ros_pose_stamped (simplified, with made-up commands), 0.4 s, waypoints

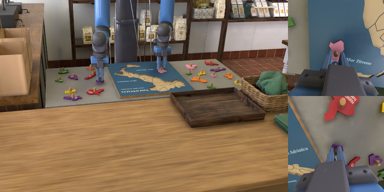R 407 -317 19, 0 0 -100, -18 -98 0, 12. L 345 79 28, 0 0 -100, -7 -100 0, 25. Base. Camera 2019 -691 719, -84 33 -44, 35 94 4
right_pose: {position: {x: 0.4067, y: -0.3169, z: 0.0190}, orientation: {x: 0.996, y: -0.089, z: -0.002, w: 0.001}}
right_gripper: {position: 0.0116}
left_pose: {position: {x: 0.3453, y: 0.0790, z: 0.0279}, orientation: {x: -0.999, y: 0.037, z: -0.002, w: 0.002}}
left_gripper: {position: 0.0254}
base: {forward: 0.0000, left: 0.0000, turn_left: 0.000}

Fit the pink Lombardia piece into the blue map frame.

right_pose: {position: {x: 0.4082, y: -0.2941, z: 0.0515}, orientation: {x: 1.000, y: 0.004, z: -0.001, w: 0.001}}
right_gripper: {position: 0.0005}
left_pose: {position: {x: 0.3434, y: 0.0996, z: 0.0459}, orientation: {x: -0.997, y: 0.082, z: 0.001, w: 0.002}}
left_gripper: {position: 0.0374}
base: {forward: -0.0001, left: -0.0001, turn_left: 0.000}
